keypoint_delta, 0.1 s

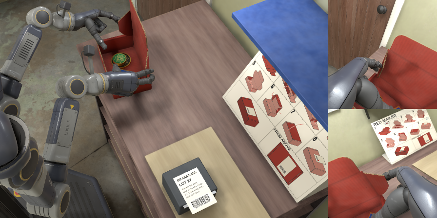R -95 969 766, 21 57 79, 97 0 -25, 96, tips 15 -12 123, 23 104 125, 6 106 125, -10 40 66, -21 39 59. L -173 970 921, 76 57 -31, -38 0 -92, 96, tips 15 12 123, 23 -108 123, 6 -106 125, -10 -40 66, -22 -39 59. Base. Camera 1878, 0 84 54, 100 0 0

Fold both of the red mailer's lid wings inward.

R500505502478501493483501515t500504501i501497501m500495500r500500500l500500500 L501505500484499492500499474t500491502i501508503m500505501r500500500l500500499 B500500500
